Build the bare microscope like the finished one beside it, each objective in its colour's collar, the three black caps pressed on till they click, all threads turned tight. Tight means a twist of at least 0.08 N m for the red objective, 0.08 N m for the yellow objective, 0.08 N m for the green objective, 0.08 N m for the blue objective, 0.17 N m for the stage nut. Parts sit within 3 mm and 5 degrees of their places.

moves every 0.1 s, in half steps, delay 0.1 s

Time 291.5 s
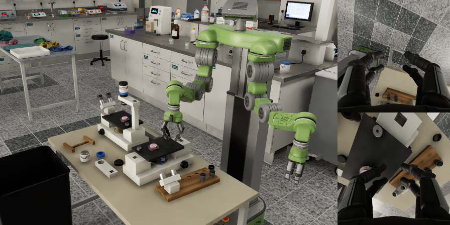C522 R510685625498600500596501473031t518477646i518523647m482524647r482477646e539647693 L636690545499600500446500416045t519531646i518470647m482469646r482530647e625647619

R618556508501520497500
R614564510501520497500
R608572511499520498500
R601578514499520498500
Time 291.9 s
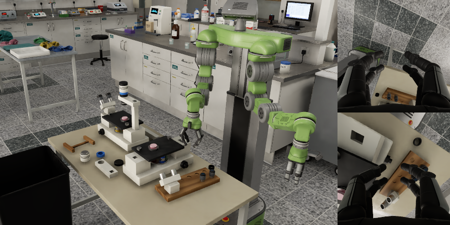C522 R534696626499600500591501459031t518477646i518523647m482524647r482477646e550658698 L636690545500600500446500416045t519531646i518470647m482469646r482530647e625647619

R593584517499520498500
R585586519499520498500
R569576517499518498500
R553562516499514498500
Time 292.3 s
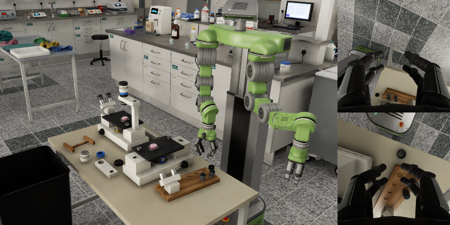C522 R554713629499600500584501446031t518477646i518523647m482524647r482477646e557671703 L636690545500600500446500416045t519531646i518470647m482469646r482530647e625647619

R529534511
R510512507
hold
hold
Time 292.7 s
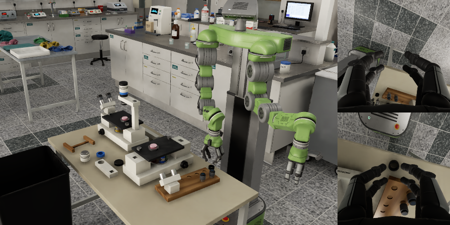C522 R561721631500600500581500441031t518477646i518523647m482524647r482477646e559676706 L636690545499600500446500416045t519531646i518470647m482469646r482530647e625647619

R501520502
R502542504
R502554504
R501548502
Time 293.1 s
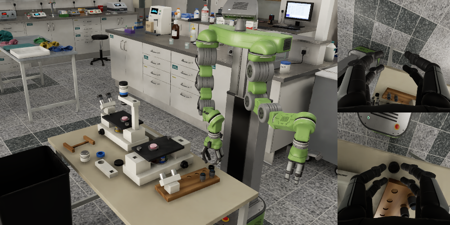C522 R561726631500600500581500441031t518477646i518523647m482524647r482477646e559677707 L636690545499600500446500416045t519531646i518470647m482469646r482530647e625647619

R501532502
hold
hold
Rt500502501i500497500m500497500r500503500
